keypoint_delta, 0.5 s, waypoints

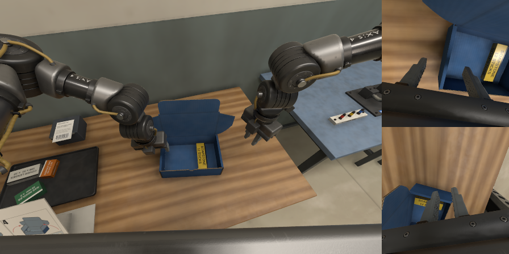R 214 490 312, 0 100 0, 55 0 -84, 24. L -133 569 312, 8 98 19, 100 -9 4, 72. Base. Head -2 53. Camera 692, 0 80 60, 100 0 0

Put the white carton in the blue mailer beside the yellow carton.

R499500500501500500501500500 L314501488489500517499503467 B500500500
